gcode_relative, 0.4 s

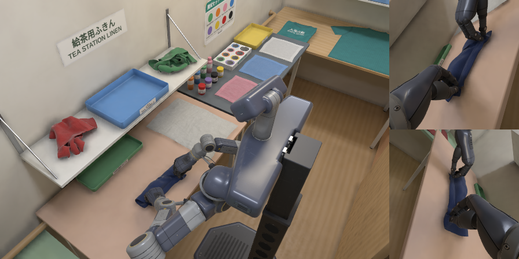R 380 1 27, 24 -4 -97, 46 89 8, 0, tips 16 47 124, 21 60 126, 4 56 126, -13 50 122, -27 52 109. L 398 194 27, 30 1 -95, -75 62 -23, 0, tips 15 -49 123, 22 -62 125, 3 -60 126, -12 -55 122, -27 -57 109. Base. Camera -138 729 1279, 36 -59 -72, -85 -52 0

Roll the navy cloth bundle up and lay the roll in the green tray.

T1 G91 G1 X-1.8 Y0.1 Z0.0 A1.3 B2.6 C-3.4 S0.0
T2 G91 G1 X-3.1 Y-1.2 Z-0.6 A-3.4 B2.3 C8.7 S0.0
